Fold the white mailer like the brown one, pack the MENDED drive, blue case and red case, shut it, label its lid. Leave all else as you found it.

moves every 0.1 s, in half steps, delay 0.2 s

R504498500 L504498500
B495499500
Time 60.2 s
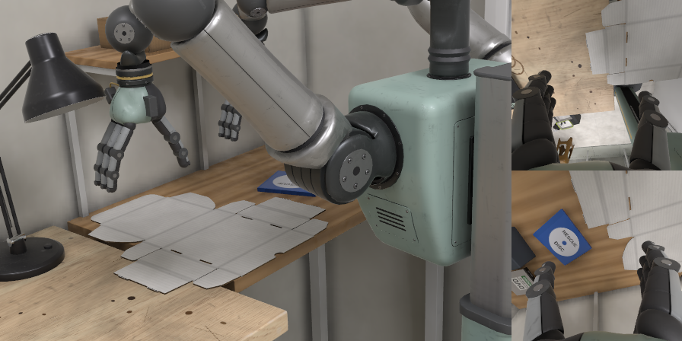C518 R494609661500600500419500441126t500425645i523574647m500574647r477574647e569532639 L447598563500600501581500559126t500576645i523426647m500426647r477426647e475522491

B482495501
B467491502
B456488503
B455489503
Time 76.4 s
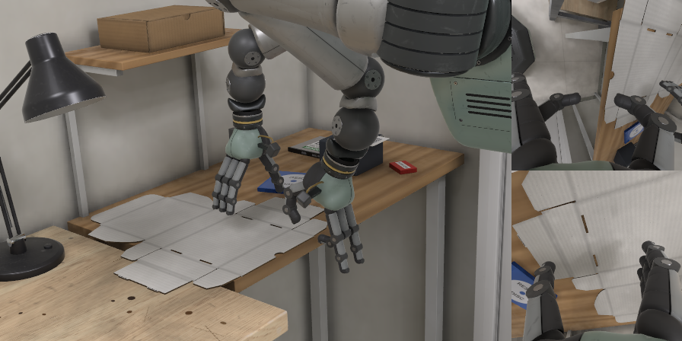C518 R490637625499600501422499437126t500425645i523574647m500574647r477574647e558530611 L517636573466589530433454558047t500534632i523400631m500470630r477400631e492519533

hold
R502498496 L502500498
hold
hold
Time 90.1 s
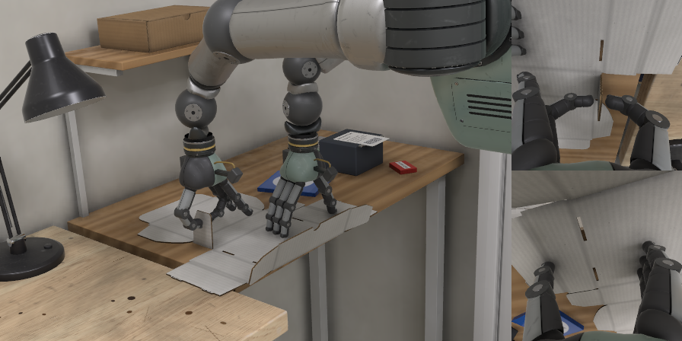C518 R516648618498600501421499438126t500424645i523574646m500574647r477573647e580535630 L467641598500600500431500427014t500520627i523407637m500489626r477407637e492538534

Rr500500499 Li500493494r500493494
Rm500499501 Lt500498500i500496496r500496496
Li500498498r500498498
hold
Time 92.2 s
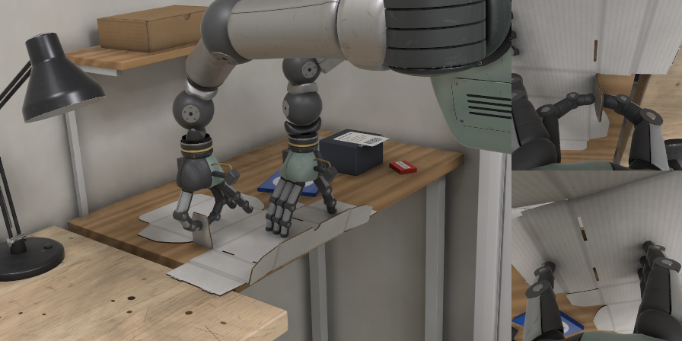C518 R517648619498600501421499438126t500425645i523574646m500574647r477574647e580535630 L467641597500600500431500427006t500514629i523398629m500491631r477398629e491538533

Ri500484505 Lt500499499m500502499
Lt500493495i500504503m500512492r500504503
Rt500503501 Lt500488490i500506505m500521483r500506505
Rr500500501 Lt500485488i500506505m500524479r500506505
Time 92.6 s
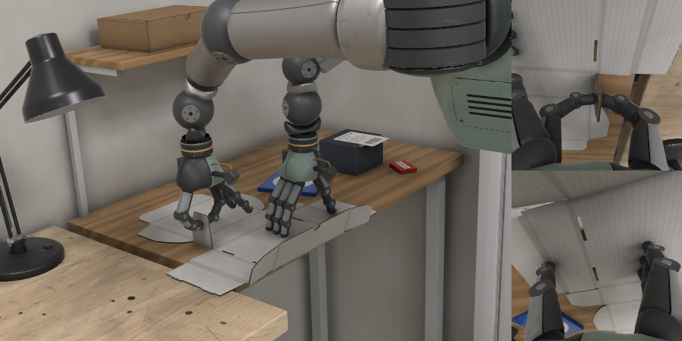C518 R516648618498600501421500438126t500424645i523574647m500574647r477574646e580535630 L467641597500600500431500427000t500511630i523398629m500494631r477398629e491538533

Ri500485505 Li500506505r500506505
Lt500485490i500506505m500525480r500506505
Rt500503500m500499500 Li500507505r500507505
Li500507504r500507504
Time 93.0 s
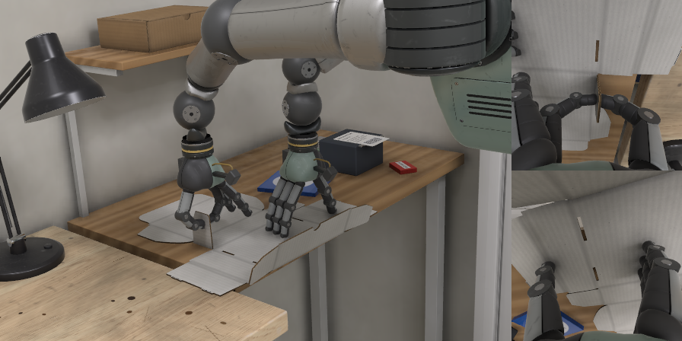C518 R516648619498600501421499438126t500424645i523574647m500574647r477574647e579535630 L467641598500600500431500427000t500510628i523405635m500494630r477405635e491538533

Li500506504r500506504
Rt500503501m500499501 Li500506504r500506504
Ri500484505r500499500 L507498486500500500500i500507504m500526479r500507504
L521494473502500500500i500504502r500504502
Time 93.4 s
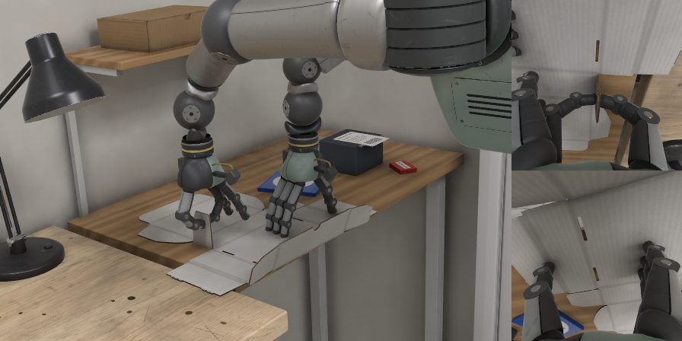C518 R517648619498600501421499438126t500424644i523574647m500574646r477575647e580535630 L467641598500600500431500427000t500509628i523412640m500494630r477412640e491538533

Rm500498501 L530496464502500498500
Rt500503502 L534502462502500496500i500502501r500502501
L536510464502502496500
L538520466
